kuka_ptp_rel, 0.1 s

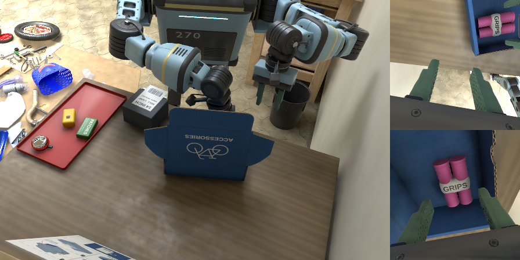R joints 125 1 -98 68 -76 76 -22, 554 73 90, 2 17 -99, -100 6 0, 64. L joints 123 41 -75 102 92 -104 34, 519 198 203, 14 -1 -99, -45 -89 -5, 44. Torso joints 401. Base. Camera 1291 -37 906, -68 2 -73, -2 100 5

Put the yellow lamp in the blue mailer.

R: PTP_REL {A1 0.95, A2 3.57, A3 0.28, A4 4.21, A5 0.08, A6 0.66, A7 0.45}
L: PTP_REL {A1 -0.01, A2 0.09, A3 0.02, A4 0.06, A5 0.01, A6 0.01, A7 -0.03}
